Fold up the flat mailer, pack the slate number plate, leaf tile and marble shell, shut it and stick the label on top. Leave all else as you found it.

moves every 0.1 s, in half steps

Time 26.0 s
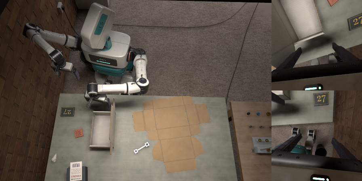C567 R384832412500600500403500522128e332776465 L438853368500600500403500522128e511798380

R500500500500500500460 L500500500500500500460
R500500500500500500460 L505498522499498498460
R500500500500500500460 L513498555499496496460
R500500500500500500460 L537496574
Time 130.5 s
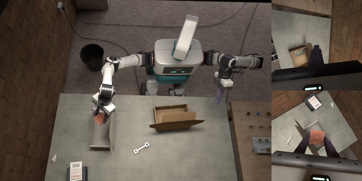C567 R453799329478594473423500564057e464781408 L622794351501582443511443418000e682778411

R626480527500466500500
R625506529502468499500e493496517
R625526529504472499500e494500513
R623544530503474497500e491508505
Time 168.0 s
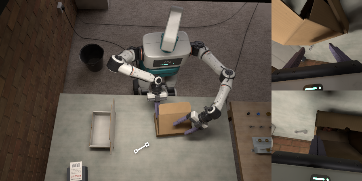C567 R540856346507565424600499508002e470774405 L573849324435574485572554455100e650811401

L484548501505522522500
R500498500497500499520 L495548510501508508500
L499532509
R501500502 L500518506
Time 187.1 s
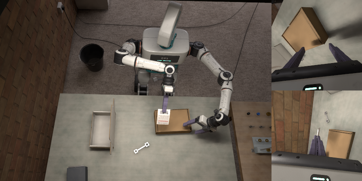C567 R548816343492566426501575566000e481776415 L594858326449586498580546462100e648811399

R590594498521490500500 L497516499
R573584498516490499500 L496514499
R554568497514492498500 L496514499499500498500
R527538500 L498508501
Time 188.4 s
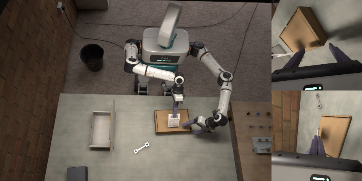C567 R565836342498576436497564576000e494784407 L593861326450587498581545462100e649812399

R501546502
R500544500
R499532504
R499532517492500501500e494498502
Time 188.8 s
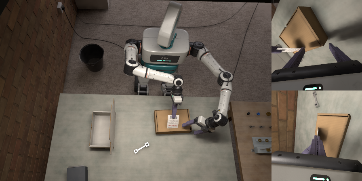C567 R565844343498576436497564576000e494787406 L593861326450587498581545462100e649812399

R499540530485498500500e495494504
R500542532483498499500e499496503
R499542523482500497500 L496500501
R500540519483500499500 L478504503
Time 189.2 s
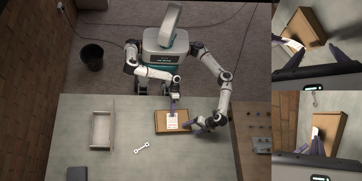C567 R565854349499566425497575566000e494787406 L592861326450587498581545462100e649812399

R499534517483500499500 L457508503
R499524511485500499500 L440512503
R499516504489500499500 L430516499
L432524499
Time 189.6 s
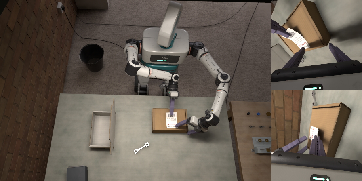C567 R565859351499559419497581559000e496788405 L580864326451587497581544462101e644812397

L444530501
L472530498
L489528499
L498522501
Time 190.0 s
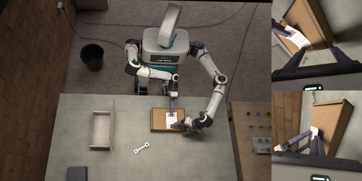C567 R564859351499559419497581559000e497788405 L574869326450587498581546462101e641815395

R500502500500500500516 L500520500
hold
hold
hold
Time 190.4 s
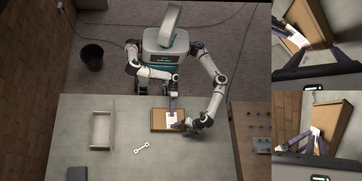C567 R564859351499559419497581559016e497788405 L574869326448585498579548462101e641816395

hold
hold
R500500500
R498496513
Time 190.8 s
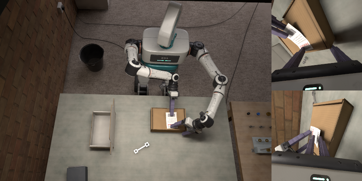C567 R564859352499559419497581559016e497788405 L574869326448585498579548462101e642816395

R498492528
R498488539
R497490543
R497494528
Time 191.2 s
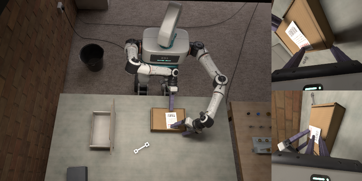C567 R564856360499559419497581559016e497786407 L574869326448585498579548463101e642816395

hold
hold
hold
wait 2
R501504497
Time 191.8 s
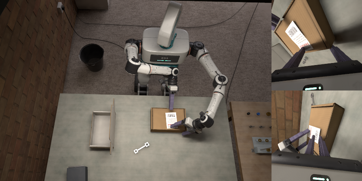C567 R564856361499559419497581559016e497785407 L574869326448585498579548463101e642816395

hold
hold
hold
R505500471504500501484 L505498496496504495500
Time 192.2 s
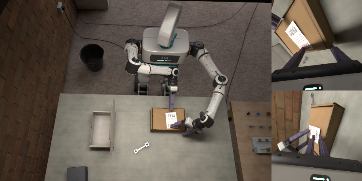C567 R564857361499559419497581559016e497785407 L574869326448585498579548463101e642816395

R513502443510500499500 L515480493492512494500
R515502430512502498500 L537470505482534495500
R517500429512500498500 L557474521474552498500
R518500427511500496500 L560492525475552500500
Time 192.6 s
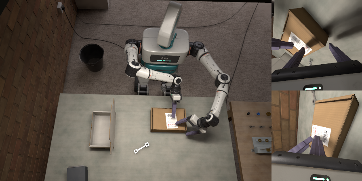C567 R568857345499566425498575566000e497790404 L583864328449586500566539436100e645815397

R517502427511500496500 L547508521481542500500
R515502434512500498500 L525520511489524499500
R515504441510500497500 L508524504
R509522451 L501520502
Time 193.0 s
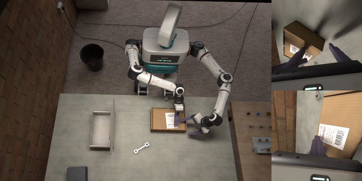C567 R571858331500572431500569572000e500796402 L588867330449586501555534424100e650817399

R503540463500498500500 L500518500
R501532489 L500518500
R500514521
R499512557e490480507
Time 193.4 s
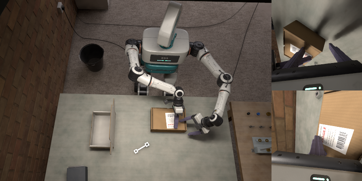C567 R571862330500571429500571571000e501799400 L588868331448585502555535424101e650817399

R500514590e487470513
R501516607 L501516496496500495500
R495514601
R477510564
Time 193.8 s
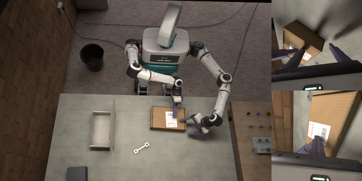C567 R570862347501570429499571570000e499793403 L587868331448585503553535423101e650818398

R461506515
R466504459
R483504415
R495504394
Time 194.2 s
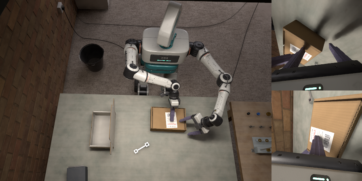C567 R565862339500572431499569572000e494794402 L587867331448585502554535424101e650818399

R492504397
R477508434
R462510479
R465512534
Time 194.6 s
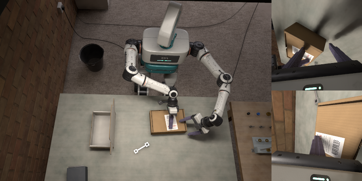C567 R561862329501572430499570572000e492797401 L587868331448585502554535424101e650818399

R478514581e477470514
R492514612
R499512616
R503494581
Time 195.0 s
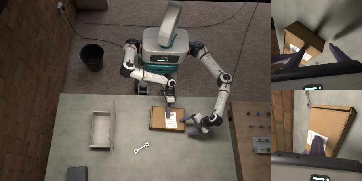C567 R559862349501570429499571570000e488791404 L587868331448585503554535423102e650818398

R505470542506502500540 L504510492
R504440524 L506480494
R501424529502500499540 L513440494e494462502
R501408544502500499540 L520400498e492446507
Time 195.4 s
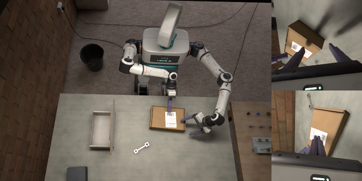C567 R560849356500572430500570572012e487785407 L589859330449586502555534423100e649814399

R498402553502500499540 L529386499
R499416551501500502537 L531402498
R500436540 L525426498
R501464523 L513458500
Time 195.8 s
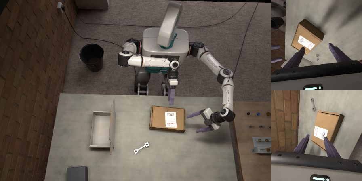C567 R560833365500572431499569572060e485776414 L595841330450586501555533423100e645804399

L504486499
hold
hold
hold
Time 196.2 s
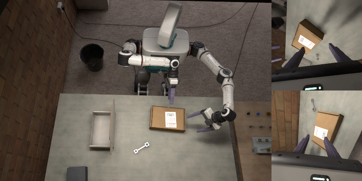C567 R560832366500572431499569572060e485776415 L595839330450586501555533423100e644804399

hold
hold
hold
hold
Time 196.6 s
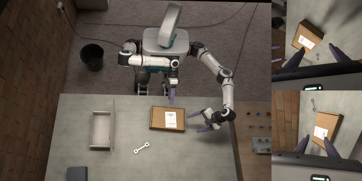C567 R560832366500572431500569572060e485776415 L595839330450586501555533423100e644804399

hold
hold
hold
hold
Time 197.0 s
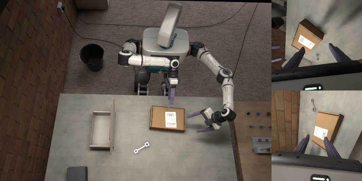C567 R560832366500572431499569572060e485776415 L595839330450586501555533423100e644804399

done
